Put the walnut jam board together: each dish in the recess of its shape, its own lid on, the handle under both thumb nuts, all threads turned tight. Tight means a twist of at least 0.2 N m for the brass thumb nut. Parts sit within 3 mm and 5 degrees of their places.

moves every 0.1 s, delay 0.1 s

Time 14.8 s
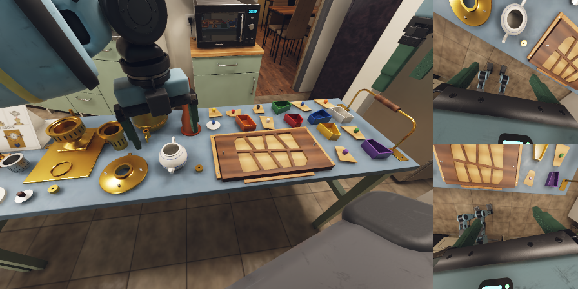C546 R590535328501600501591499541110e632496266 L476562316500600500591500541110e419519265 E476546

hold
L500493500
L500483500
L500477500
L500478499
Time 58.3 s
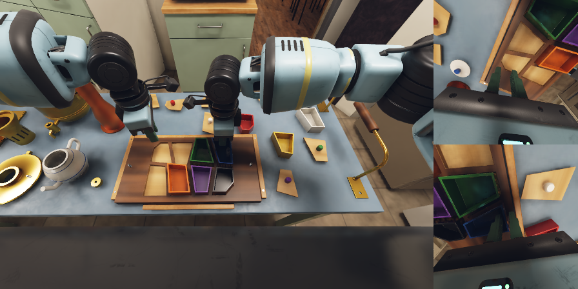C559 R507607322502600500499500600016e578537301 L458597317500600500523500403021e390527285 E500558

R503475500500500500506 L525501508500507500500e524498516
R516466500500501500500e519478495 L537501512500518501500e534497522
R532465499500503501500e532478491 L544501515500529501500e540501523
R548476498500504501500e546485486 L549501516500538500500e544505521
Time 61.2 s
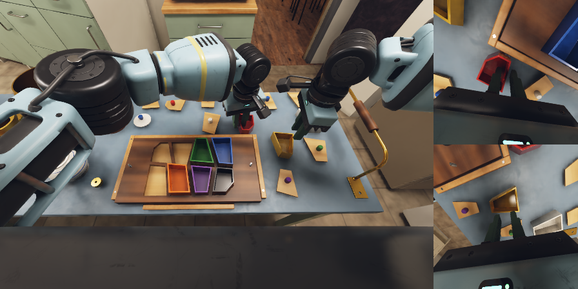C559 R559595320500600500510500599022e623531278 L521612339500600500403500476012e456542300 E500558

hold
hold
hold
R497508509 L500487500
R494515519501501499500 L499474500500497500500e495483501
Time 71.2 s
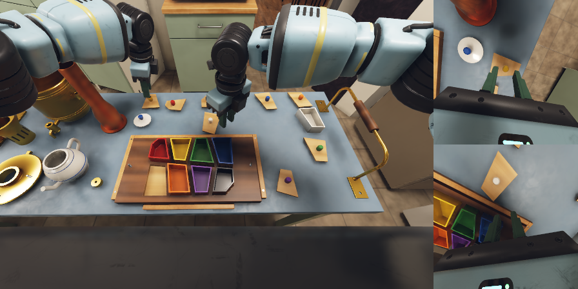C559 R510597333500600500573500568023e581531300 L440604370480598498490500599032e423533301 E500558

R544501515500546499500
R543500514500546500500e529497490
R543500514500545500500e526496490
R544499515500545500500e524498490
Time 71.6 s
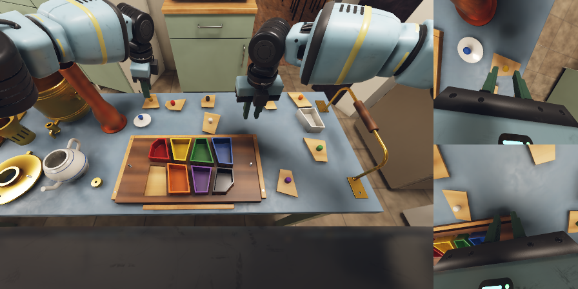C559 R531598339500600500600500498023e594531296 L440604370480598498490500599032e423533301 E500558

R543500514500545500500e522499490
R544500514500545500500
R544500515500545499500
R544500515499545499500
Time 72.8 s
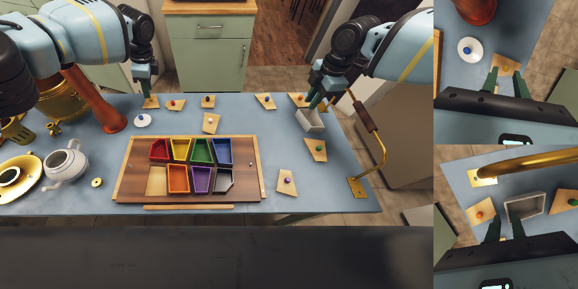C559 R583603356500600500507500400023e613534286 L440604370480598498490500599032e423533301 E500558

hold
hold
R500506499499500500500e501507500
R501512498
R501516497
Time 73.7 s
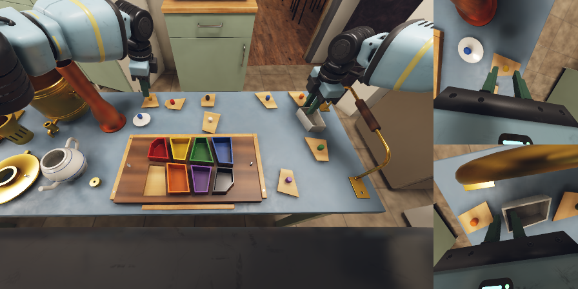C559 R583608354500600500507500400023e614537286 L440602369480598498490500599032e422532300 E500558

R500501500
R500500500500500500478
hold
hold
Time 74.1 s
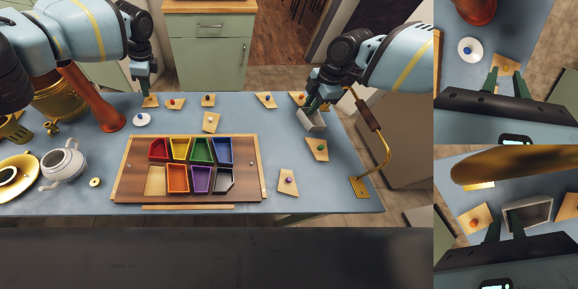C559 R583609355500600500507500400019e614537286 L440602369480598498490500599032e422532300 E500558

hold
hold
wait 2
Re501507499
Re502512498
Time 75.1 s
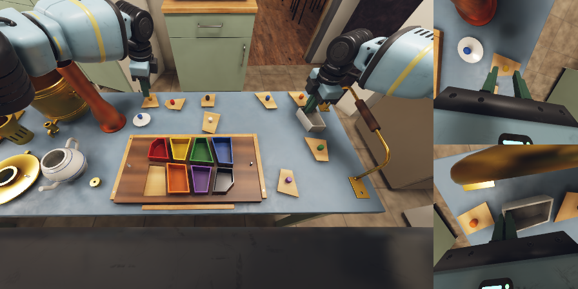C559 R583609355500600500507500400003e614543285 L440603369480598498490500599032e423532300 E500558

R497474498500497500500
R488463492500490500500
R476459485500482500500
R462470477500472500500
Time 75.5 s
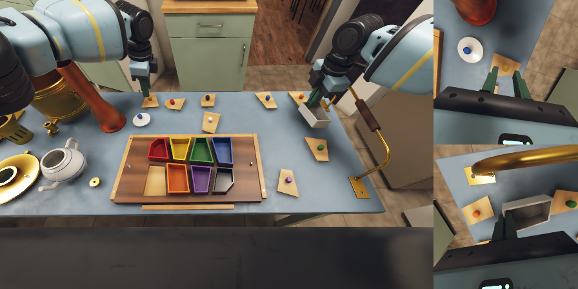C559 R581599353500600500513500401003e616542284 L440602369480598498490500599032e422532300 E500558

R451486471499464500500e495493504
R446496468499460500500e491496507
R447499468499458500500e486499510
R448500468499458500500e485500510
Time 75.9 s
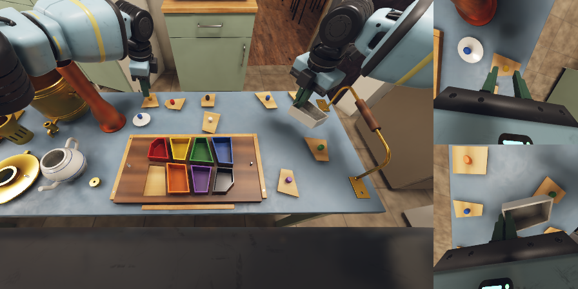C559 R561590342500600500559500419003e614538286 L440602369480598498490500599032e422532300 E500558

R448500468499458501500e480500513
R448500468500457501500e477501514
R448499468500457500500e473500515
R448499469500458500500e468500516
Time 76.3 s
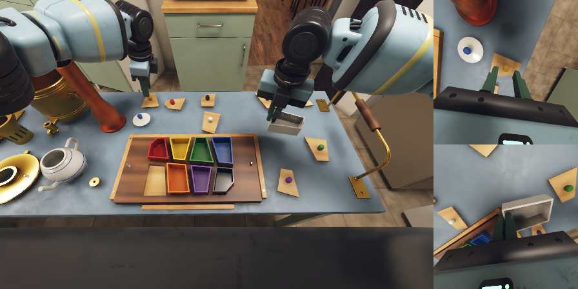C559 R539590328500600500596500471003e606538291 L440602369480598498490500599032e422532300 E500558

R449500469499459500500e466500515
R448500468499458500500e460500515
R448500469500458501500e459500513
R448500469500458501500e456500511
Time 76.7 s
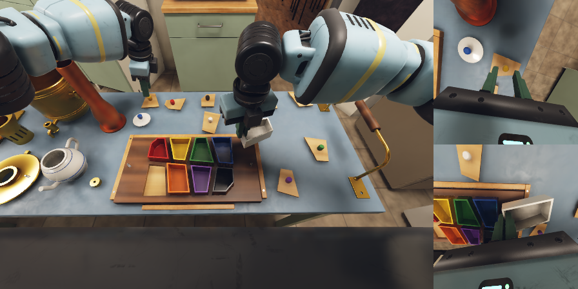C559 R516591315501600500594499533003e591538298 L440602369480598498490500599032e423532300 E500558

R448499469500457501500e452500509
R448500468500457500500e449500506
R448500468500458500500e449500503
R448499468500461501500e446499499
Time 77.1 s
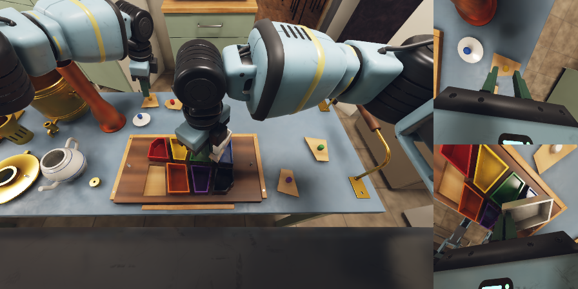C559 R493591302501600500555500583003e570538302 L440603369480598498490500599032e423532300 E500558

R448500469500466501500e445500495
R448501470501475501500e445500491
R452505471501483501500e449502488
R466508479500491501500e465505490
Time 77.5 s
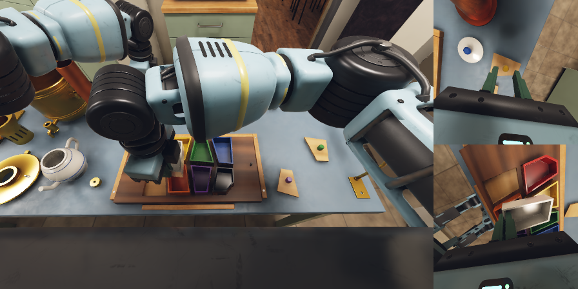C559 R471591288501600500508500600003e546538300 L440602369480598498490500599032e423532300 E500558

R481510489500496500500e480512493
R492508496e491516496
R497504498e497512498
hold
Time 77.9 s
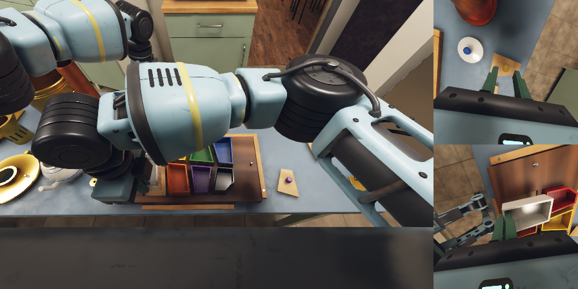C559 R460595282501600500499500600003e535543296 L440603369480598498490500599032e423532300 E500558

R500500500
hold
hold
hold
R501508499 L499505500
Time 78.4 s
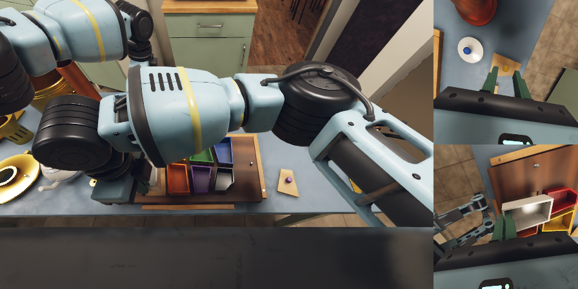C559 R460595282501600500499500600003e535544296 L440602369480598498490500599032e423532300 E500558

R502516499 L499510500
R502518499 L499513501
R501515500 L499513501
R500511501 L500513500
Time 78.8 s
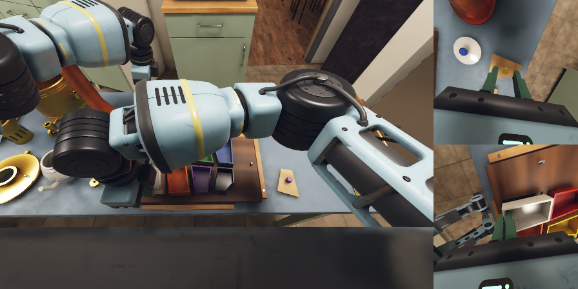C559 R461601281501600500499500600003e536547296 L439607370480598498490500599032e423534300 E500558

R498507501 L500511500
R499506500 L500508500
R500506500 L500505500
R501504500
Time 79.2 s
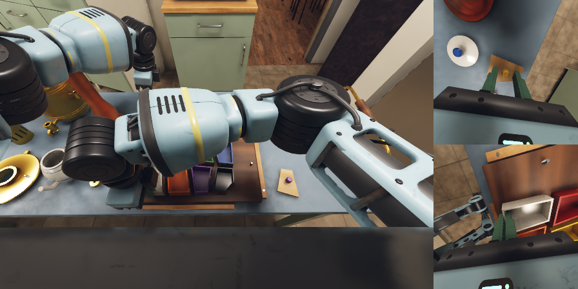C559 R460605282501600500499500600003e536549296 L439611370481598498490500599032e424537301 E500558

L500501500
R500500500
hold
R500500500500500501513 L500500500500500500468
hold
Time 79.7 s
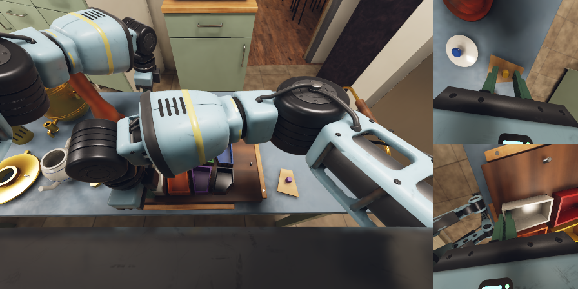C559 R460606282501600500499500600003e536550296 L439611370480598498490500599032e424537301 E500558

R500500500500500500500
hold
hold
hold
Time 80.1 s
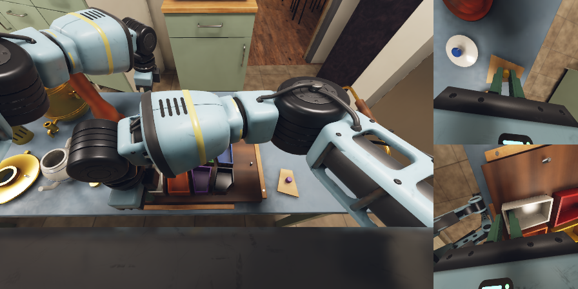C559 R460606282500600500499500600016e536550296 L439611370480598498490500599014e424537301 E500558

R500487500 L500488499500502500500
R503475504500501500516 L501475498500506500500
R518476518500505500500 L502464497500518500500
R535485534500511500500 L505462494500530500500e479470492
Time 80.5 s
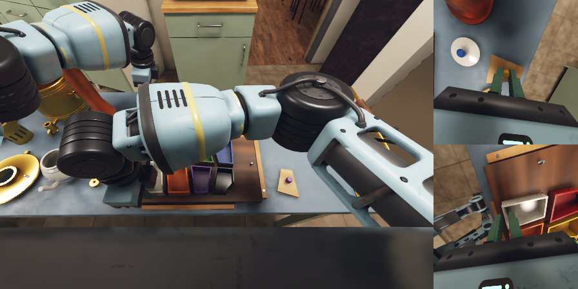C559 R460602282500600500499500600016e537547296 L439608369480598499492500600014e422534300 E500558

R544492544500522500500 L507467491500538500500e476471491
R545498545500532500500 L508477489499542500500
R545500545500539499500 L509484487499544500500
R544501544499541499500e542499503 L511488485500543500500e478488489
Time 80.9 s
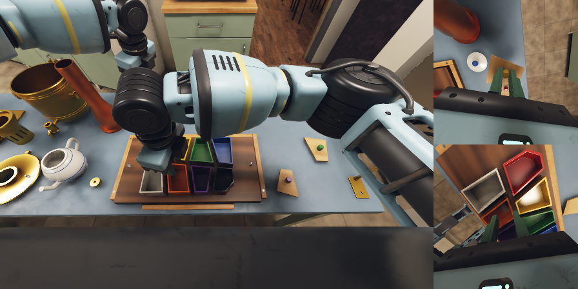C559 R478596299500600501530500595032e555546301 L442593366482598509546500589014e412524296 E500558

R545500546500543500500e541497501 L513492481500544500500e478489488
R544500545500543500500e537499498 L515496478499543500500e480495488
R544500544500543499500e532500497 L517498476499543500500e480498490
R544501544500544499500e529500496 L518500473500543500500e482499491
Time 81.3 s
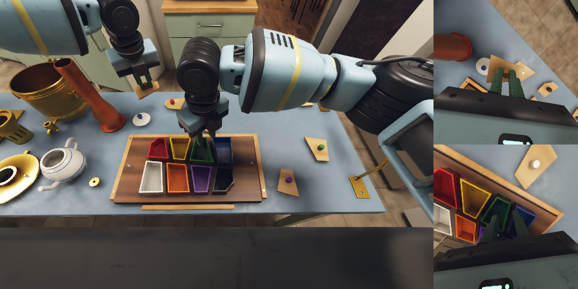C559 R497596318500600500581500558032e573545301 L448589358492598518591500542014e402519291 E500558

R544500545500544500500e525500496 L519500471500544500500e483500491
R545500546500543500500e521499496 L519500470500544500500e485502492
R544501545500542499500e516499496 L519501470499543500500e488503493
R544500545501543499500e512498497 L520500470499544500500e491503495
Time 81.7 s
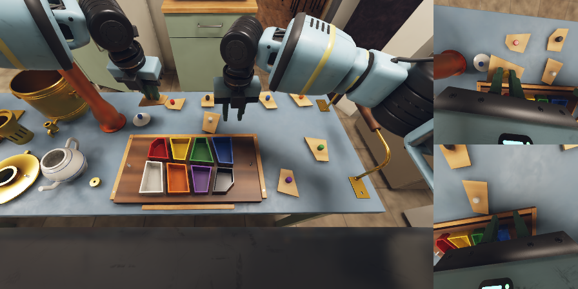C559 R517596337500600500600500497032e584545299 L456589345504598520598500478014e394519287 E500558

R545500546501543500500e508498498 L519500469499544500500e493504496
R545500546501540500500e502497500 L519500468500544500500e495504497
R545502545500531499500 L519501468500544500500e497505499
R540504541501520499500 L519501467500542501500e500504501
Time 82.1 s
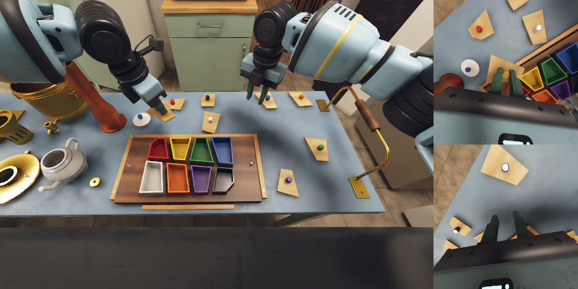C559 R537596357500600500578500438032e587544299 L464588332515598513564500423014e391521285 E500558

R529509530501511500500 L521502463499538500500e504502503
R518513518501505500500 L522505461499533500500
R507509508 L517509471500522500500
R501503503 L510511483500511500500
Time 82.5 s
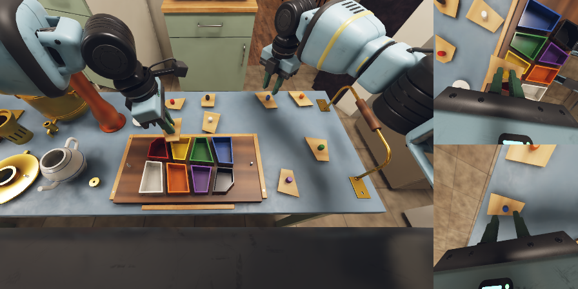C559 R550599370500600499563500422032e582544300 L473589316519598502512500401014e392522286 E500558

L505509491500504500500
L502504497500502500500
hold
L500500500
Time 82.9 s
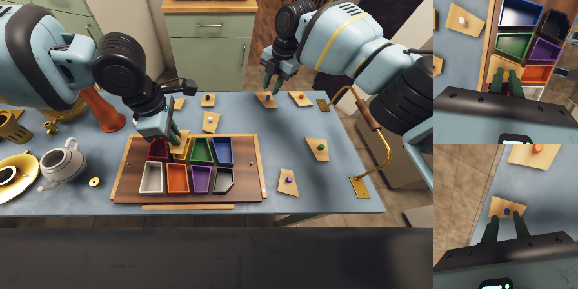C559 R551600370500600500564500423032e582545300 L476593311519598501501500400014e393523287 E500558

hold
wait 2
R500505499 L499506500500499500500
R500510498 L498512500500498500500
R500513498 L498514500
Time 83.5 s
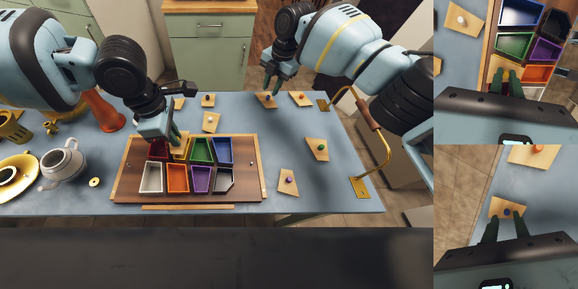C559 R550601370500600500564500423032e582545300 L476594311519598500501500400014e393524287 E500558

R501512499 L499512500
R501512499 L501508500
R500511499 L503505501
R500508500 L502504501
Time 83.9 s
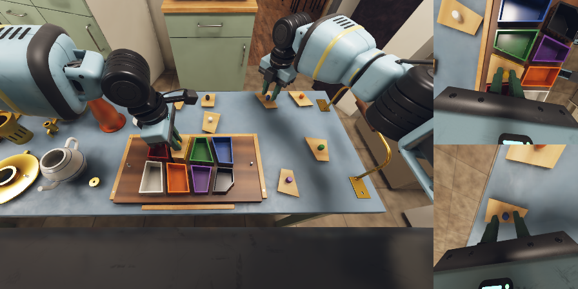C559 R551607369500600500564500423032e582548299 L476599311519598501502500400014e393527288 E500558

R500505501 L499504500
L498503500
R499501500
L500501500
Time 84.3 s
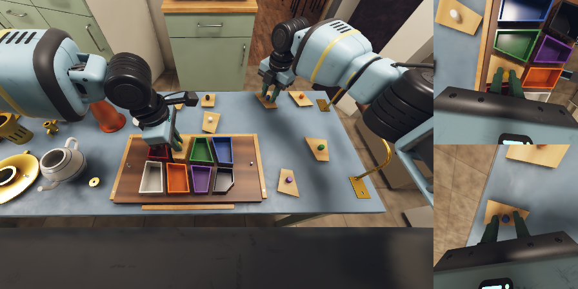C559 R551609370500600500564500423032e582549299 L476600311520598500502500400014e394528288 E500558

R500500500500500500468 L500501500500500501512
R500500500
hold
hold
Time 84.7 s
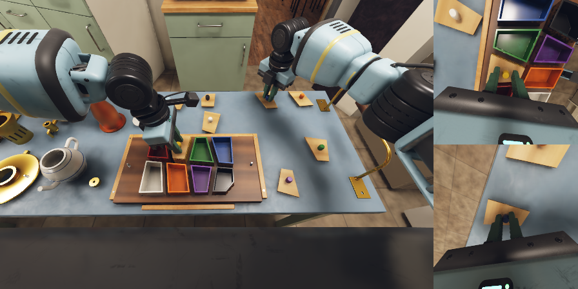C559 R551609370500600500564500423015e582549299 L476601311519598500502500400026e394528288 E500558

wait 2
R500488499 L500488500e499491499
R499474498e503494501 L501478503500501500506e502485499
R495459493500501500500e508480501 L507478519500508502500
R489454485499502500500e513473499 L512485537500517505500
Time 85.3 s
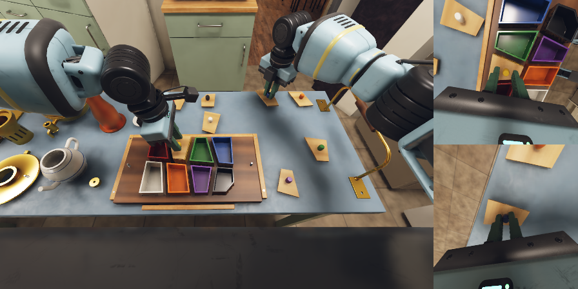C559 R550603369500600500564500423014e583548299 L476596312519598501502500400032e394525288 E500558

R480459473500504500500 L515492547501527507500
R471475460499505500500 L515498547502533508500
R466487452499504500500 L514500546504537509500
R463495449499504500500 L513500546505538509500e546501514
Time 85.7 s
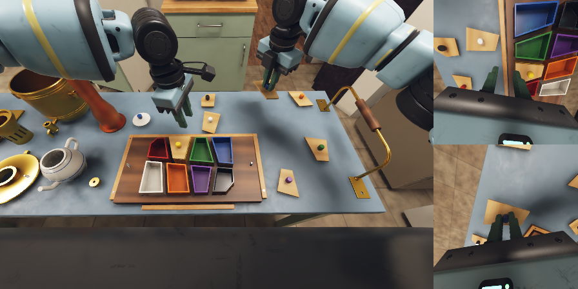C559 R544589361501600501560500420014e590540298 L481592327511599497473500404032e409524296 E500558

R463500448499504500500 L513500546506537508500
R462501448499504501500 L514500548508538507500
R463501448499504501500e493503502 L514503548509538506500
R463501448499504500500e487500504 L514505547509538505500
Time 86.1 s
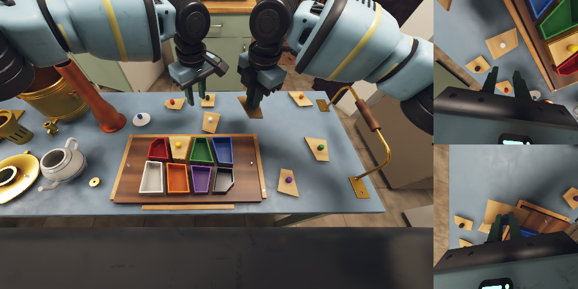C559 R526586337501600501555500416014e591542297 L487592350497600504421500438032e429526301 E500558

R464502451499503500500 L513512541509534503500
R467505455 L511519534509528502500
R476509467 L506523522506519501500
R487511481499501500500 L503521511504510500500
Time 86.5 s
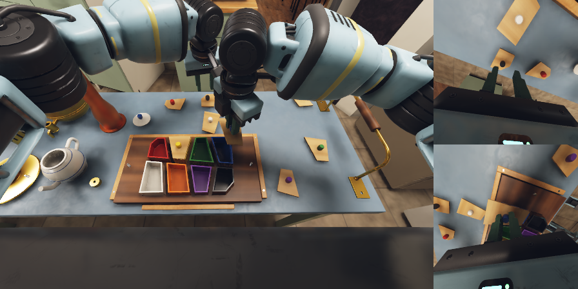C559 R511588316501600501551500414014e585544299 L493597367497599517401500484032e442533302 E500558

R494509492 L501514504
R497504497
hold
hold
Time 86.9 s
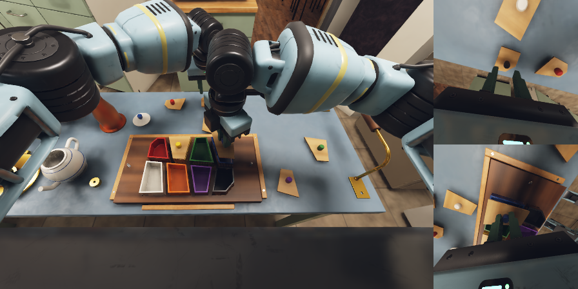C559 R507591311501600500550499414014e582546299 L494603370499598520400500493032e444536302 E500558

hold
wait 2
R500506501 L500505500
R499513501 L500510500499500500500
R499514501 L500513500
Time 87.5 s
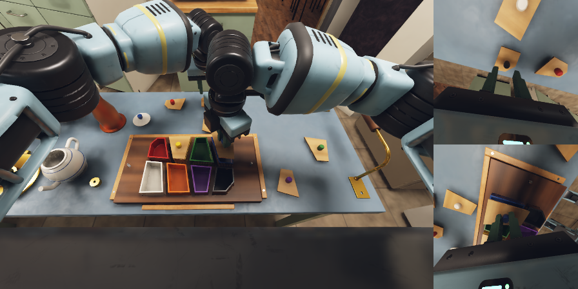C559 R507591311501600500550499414014e582547299 L494603370499598521400500492032e444537302 E500558

R500512501 L500513500e504504500
R501508501 L499512500
R501505500 L499510500
R500504500 L500508500
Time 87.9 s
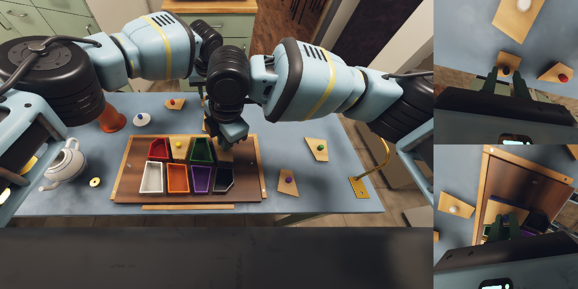C559 R507597312501600500550499414014e582549299 L494608370499598520400500492032e445539302 E500558

R500504500 L500505501
R500503500 L500503500
hold
hold
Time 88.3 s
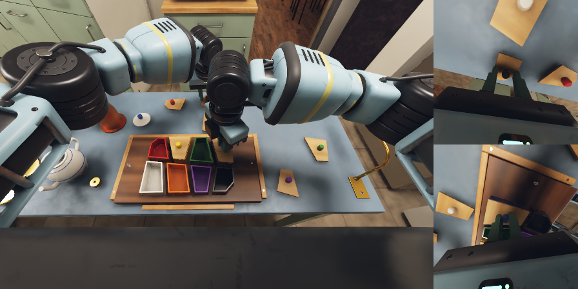C559 R507599312501600500550499414014e583550299 L493611370499598520400500492032e445541302 E500558

hold
R500501500500500500512 L500500500500500500468
hold
hold
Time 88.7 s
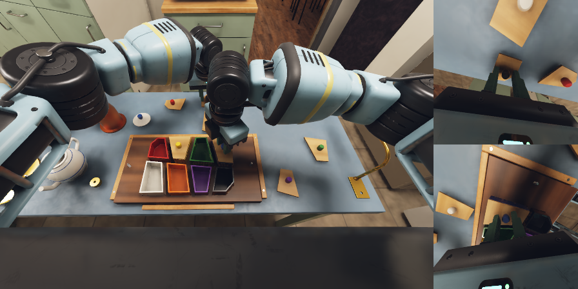C559 R507599312501600500550500414026e583550299 L493612370499598520400500492021e445541302 E500558

hold
hold
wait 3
R500488500 L500488500500499500500
R504478500500500500506 L500474499500495500500
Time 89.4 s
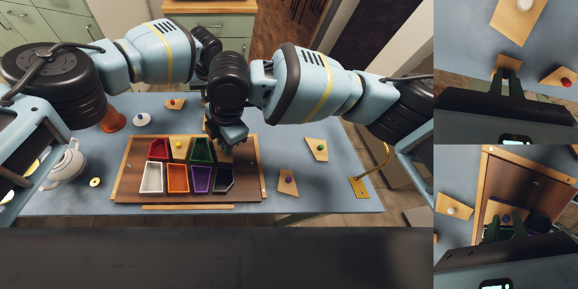C559 R507599312501600500550499414026e583551299 L493611370499598520400500492014e445541302 E500558

R522478501 L500461494500485500500
R543485503e540489490 L501459488500474500500
R556492504500501501500 L502464484500465501500e503472498
R559498504500502500500 L502474480499460501500
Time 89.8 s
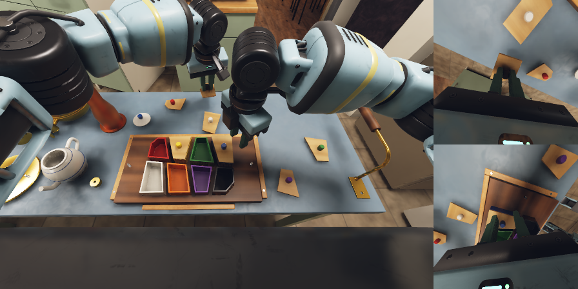C559 R520590313500600500550500414032e591546297 L494595367494598519406501465014e443532302 E500558

R560500504500502500500 L502482476499457500500
R560500505500502500500 L503489472499456500500
R560500504500503500500 L504495466500457500500
R560501504e541495465 L505498462500457500500e497490499
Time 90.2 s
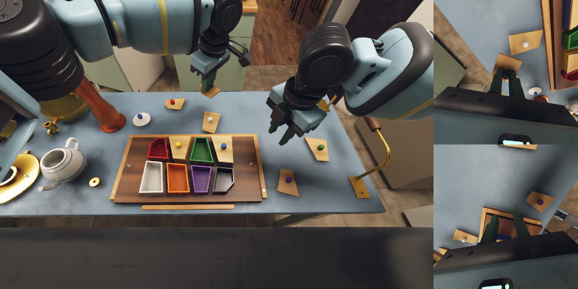C559 R546590314500600501547501412032e614545285 L495588356484598511445500416014e445525301 E500558

R560501505500502500500e537494464 L505500459499456500500e496488499
R558502505500503500500e532496464 L507500458499457500500
R554510504e527499466 L507501457499457500500
R545519503500502500500 L507500458499457500500
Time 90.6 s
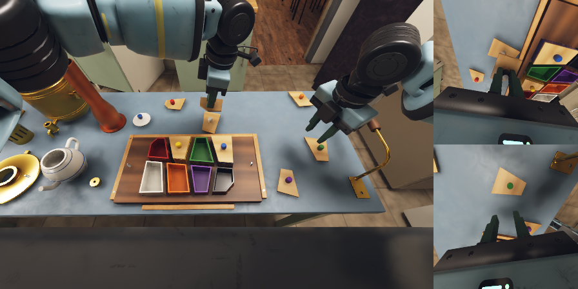C559 R572591316499600501544501410032e630544270 L497588338481598499507501400014e443521300 E500558

R529524502 L507500458500457500500
R512521501 L508500458500457500500e490494499
R503513500500500499500 L508501458499457500500e490492498
L509501459499457499500e490492498
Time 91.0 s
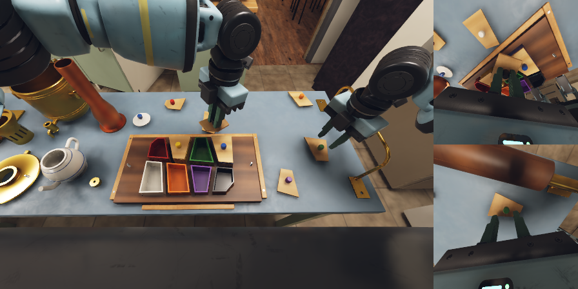C559 R582600317499600500543501410032e636546261 L500588320485598488565501424014e438519300 E500558

L509501458500456499500e488490497
L509500457500457500500e489487496
L510503453499464500500
L510505453500473499500
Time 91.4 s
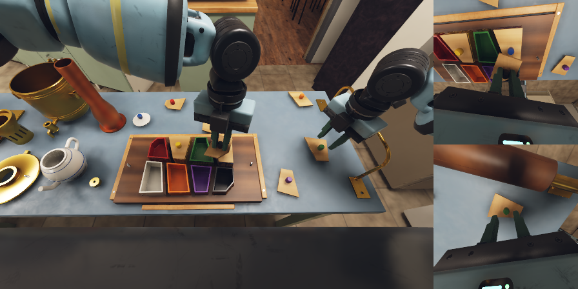C559 R582600317500600500543500410032e636546261 L504588301495598481597501477014e434514299 E500558

L507509465500483499500
L504511480500491500500
L502509491499496500500
L501504496
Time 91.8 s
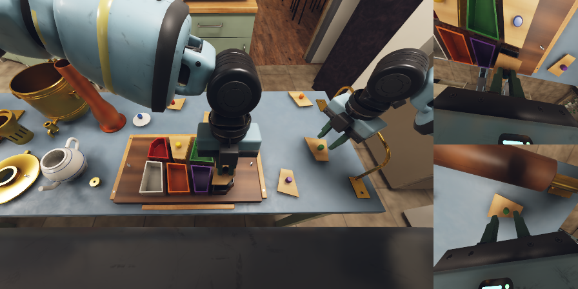C559 R582600317500600500543500410032e636546261 L507592288500598481600500499014e434512298 E500558

hold
R500500500
hold
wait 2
R500505500 L500507500500499500500
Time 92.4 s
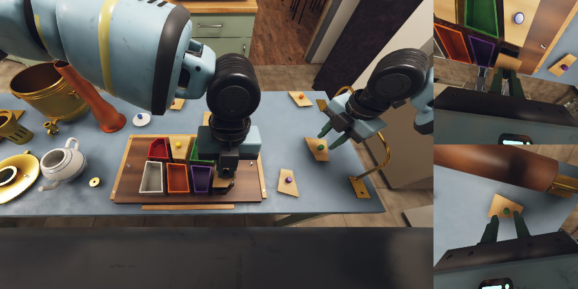C559 R582600317500600500543500410032e636546261 L507593287500598480600500500014e434513298 E500558

R500510500 L500513500500498500500
R501513500 L500515501500498500500e504503501
R501512500 L501512501e503503501
R500512499 L500508501
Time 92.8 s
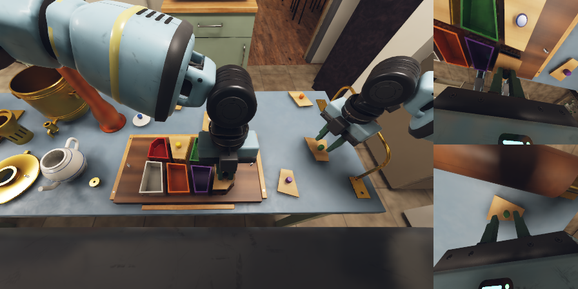C559 R582605317500600500543500410032e636547261 L507597287500598480600500502014e435514299 E500558

R500511499 L500506500
R500508500 L500504501
R500505500 L500504500
hold
